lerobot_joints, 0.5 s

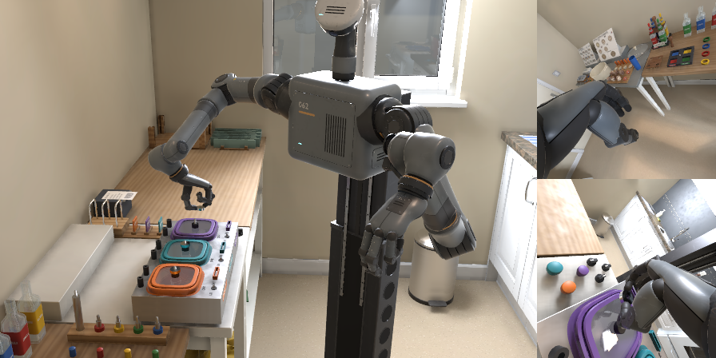R joints -27 82 -1 121 103 -95 -147, 243 -402 1003, 3 19 -98, -96 28 3, 11, tips 18 27 107, 26 65 109, 6 44 66, -13 41 59. L joints 6 37 29 130 46 -107 7, 455 436 1239, 0 -1 -100, -100 -1 0, 36, tips 17 -20 124, 26 -73 124, 6 -73 124, -13 -40 67. Torso joints 843. Base. Camera 1255 955 1767, -65 -67 -36, -72 69 1
{"right_j1.pos": -27.4, "right_j2.pos": 82.5, "right_j3.pos": -0.7, "right_j4.pos": 121.4, "right_j5.pos": 102.8, "right_j6.pos": -94.8, "right_j7.pos": -146.6, "right_grip.pos": 11, "right_thumb_x.pos": 17.5, "right_thumb_y.pos": 27.2, "right_thumb_z.pos": 106.9, "right_index_x.pos": 25.6, "right_index_y.pos": 65.0, "right_index_z.pos": 109.1, "right_middle_x.pos": 5.6, "right_middle_y.pos": 43.7, "right_middle_z.pos": 66.0, "right_ring_x.pos": -13.4, "right_ring_y.pos": 41.1, "right_ring_z.pos": 58.6, "left_j1.pos": 5.9, "left_j2.pos": 36.9, "left_j3.pos": 29.3, "left_j4.pos": 130.0, "left_j5.pos": 46.1, "left_j6.pos": -106.6, "left_j7.pos": 6.8, "left_grip.pos": 38, "left_thumb_x.pos": 16.6, "left_thumb_y.pos": -20.5, "left_thumb_z.pos": 123.9, "left_index_x.pos": 25.9, "left_index_y.pos": -72.8, "left_index_z.pos": 124.4, "left_middle_x.pos": 5.6, "left_middle_y.pos": -73.1, "left_middle_z.pos": 124.2, "left_ring_x.pos": -13.1, "left_ring_y.pos": -40.5, "left_ring_z.pos": 66.7, "t1.pos": 842.9, "forward.pos": 0.0, "left.pos": 0.0, "turn_left.pos": 0.0}

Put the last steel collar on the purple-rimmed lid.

{"right_j1.pos": -11.6, "right_j2.pos": 77.3, "right_j3.pos": -11.1, "right_j4.pos": 118.5, "right_j5.pos": 101.8, "right_j6.pos": -98.9, "right_j7.pos": -140.8, "right_grip.pos": 10, "right_thumb_x.pos": 18.5, "right_thumb_y.pos": 26.7, "right_thumb_z.pos": 106.9, "right_index_x.pos": 25.6, "right_index_y.pos": 60.6, "right_index_z.pos": 107.4, "right_middle_x.pos": 5.6, "right_middle_y.pos": 44.3, "right_middle_z.pos": 67.5, "right_ring_x.pos": -13.4, "right_ring_y.pos": 41.7, "right_ring_z.pos": 60.0, "left_j1.pos": 5.9, "left_j2.pos": 36.8, "left_j3.pos": 29.4, "left_j4.pos": 130.1, "left_j5.pos": 46.1, "left_j6.pos": -106.6, "left_j7.pos": 6.7, "left_grip.pos": 38, "left_thumb_x.pos": 16.5, "left_thumb_y.pos": -20.5, "left_thumb_z.pos": 123.9, "left_index_x.pos": 25.9, "left_index_y.pos": -73.1, "left_index_z.pos": 124.4, "left_middle_x.pos": 5.6, "left_middle_y.pos": -73.8, "left_middle_z.pos": 124.3, "left_ring_x.pos": -13.2, "left_ring_y.pos": -40.4, "left_ring_z.pos": 66.8, "t1.pos": 842.9, "forward.pos": 0.0, "left.pos": 0.0, "turn_left.pos": 0.0}
